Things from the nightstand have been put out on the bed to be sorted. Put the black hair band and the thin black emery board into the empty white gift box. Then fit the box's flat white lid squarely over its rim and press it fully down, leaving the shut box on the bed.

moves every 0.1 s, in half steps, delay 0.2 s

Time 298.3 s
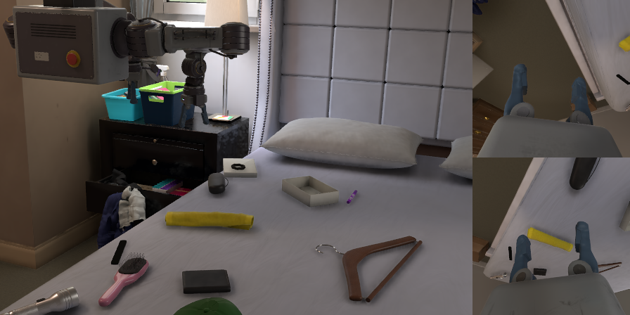C516 R468613722500600501586499552072e499540682 L413600753500600500531500405072e370518778

hold
B500500498
B500499493
B499498486
B498497479
B498496472
B497495464
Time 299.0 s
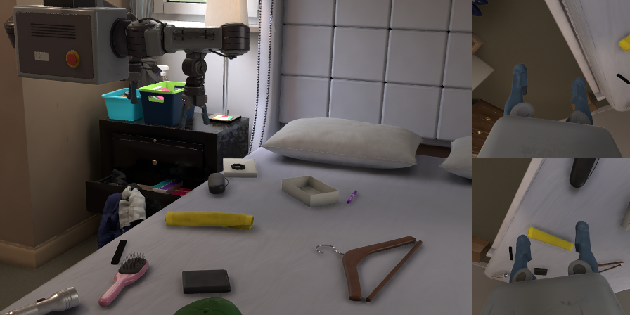C516 R469613720500600501587499550072e499540679 L415600752500600500529500404072e372518778

B497494458
B496493452
B496492446
B495491440
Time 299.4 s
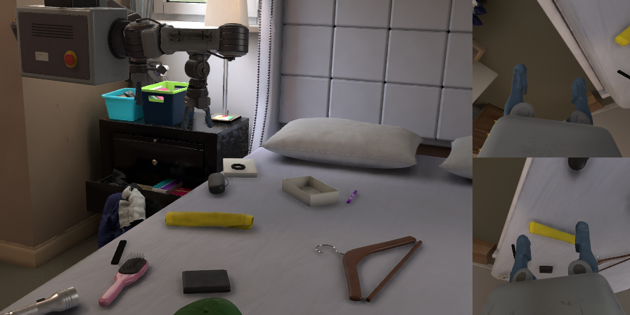C516 R472613709500600501591499541072e498540665 L421600747500600500519500402072e381518776

B495491435
B495491430
B494490426
B494489423
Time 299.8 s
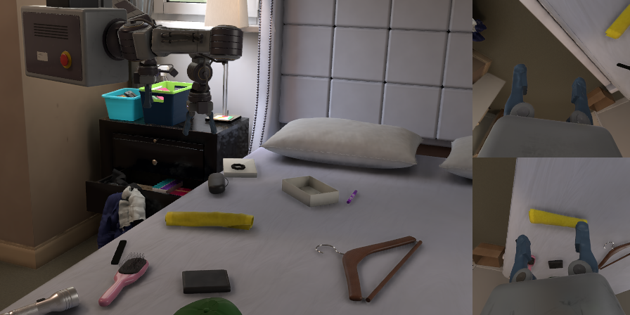C516 R475613690501600501597499525072e493540642 L431600735500600500502500400072e396518771

B493489420
B493489417
B493488415
B493488413
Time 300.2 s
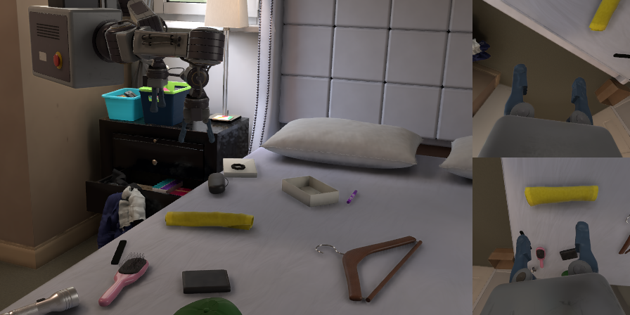C516 R473613665501600501600499503072e480540614 L441600719500600500480500402072e415518761

B493488413
B493488413
B493488413
B493488414
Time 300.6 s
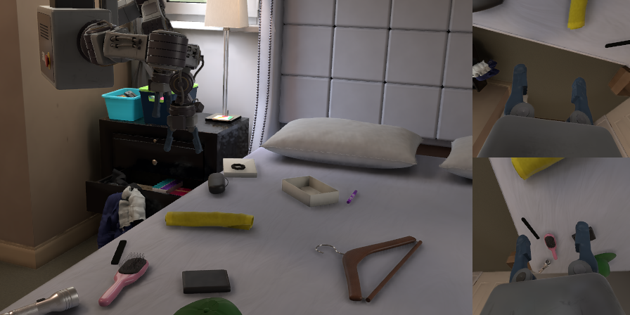C516 R464613637501600501597499478072e458540587 L447600698500600500456500410072e432518745

B493488416
B494489418
B494489421
B494490425
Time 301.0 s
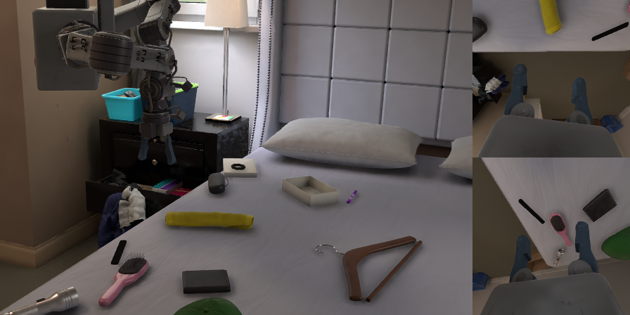C516 R449613613501600501589499454072e431540565 L447600676500600500435500424072e445518726

B494490429
B495491433
B495491437
B496492443
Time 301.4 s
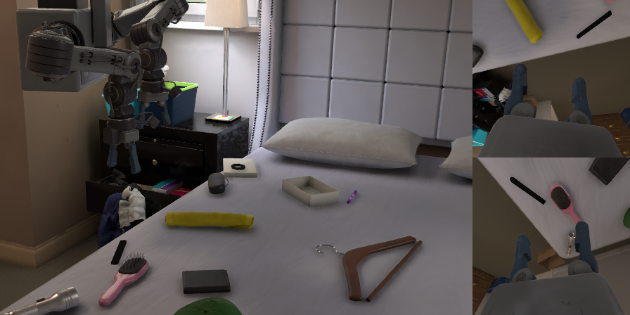C516 R431613596501600500576499435072e403540553 L443600657500600500420500440072e452518706

B496493449
B497494455
B497494461
B498495468
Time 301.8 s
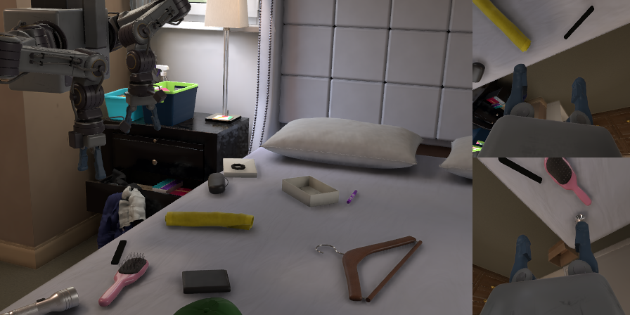C516 R415613585501600500564499423072e380540548 L437600644500600500411500455072e455518690

B498497475
B499498483
B499498490
hold
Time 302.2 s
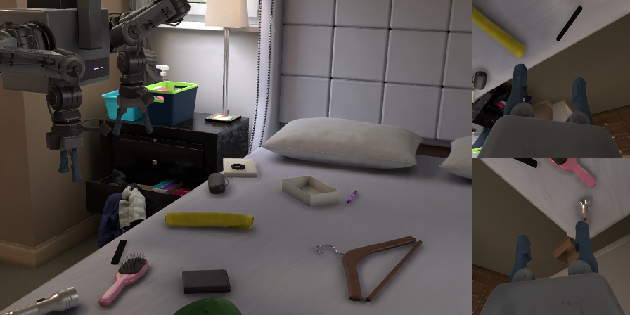C516 R405613580501600500556499417072e366540547 L433600636500600500407500464072e455518681

hold
hold
hold
hold
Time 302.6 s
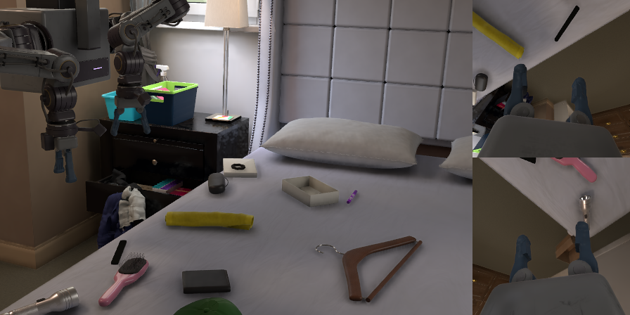C516 R403613579501600500555499416072e364540547 L432600635500600500406500466072e455518679

R500502500 L500502500
R500508500e500508500 L500508500e500508500
R500520500e500520500 L500520500e500520500
R500534500e500536500 L500534500e500534500
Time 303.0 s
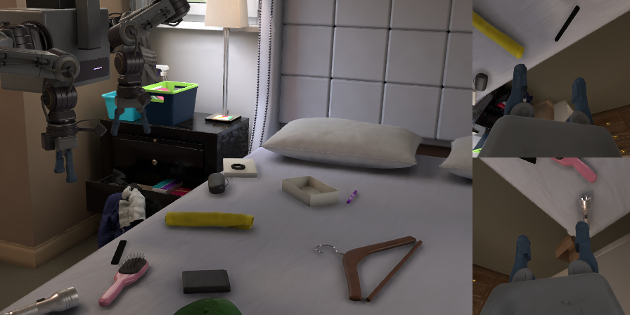C516 R403613579501600500555499416072e364540547 L432601635500600500406500466072e455518680

R500548500e500546500 L500548500e500546500
R500562500e502554500 L500560500e500558498
R500566500e502560500 L500566500e500564498
R500566500e500562500 L500566500e500564498
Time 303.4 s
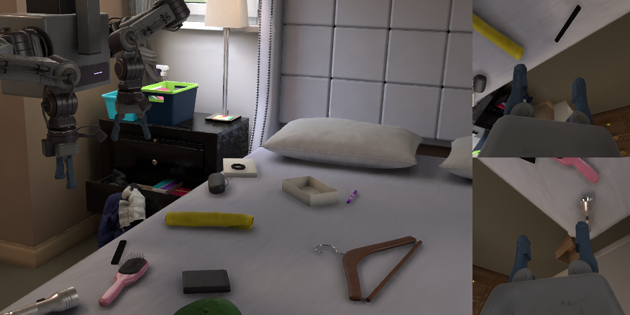C516 R403618579501600500555499416072e364545547 L432605635500600500406500466072e455522679

R500560500e500560500 L500562500e500560500
R500560500e500560500 L500562500e500560500
R500560500e500560500 L500560500e500560500
R500558500e500560500 L500558500e500560500
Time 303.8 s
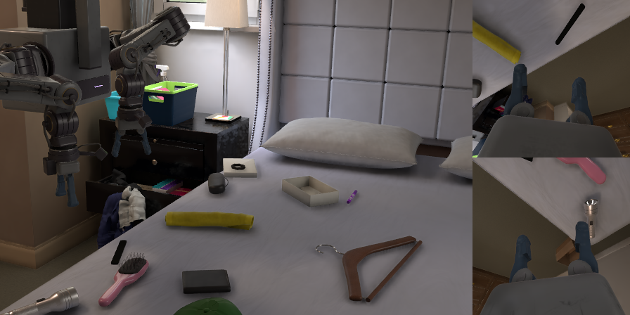C516 R403629579501600500555499416072e364555547 L432616635500600500406500466072e455533679

R500560500e500560500 L500558500e500560500
R500558500e500558500 L500556500e500558500
R500558500e500558500 L500558500e500558500
R500556500e500558500 L500556500e500556500
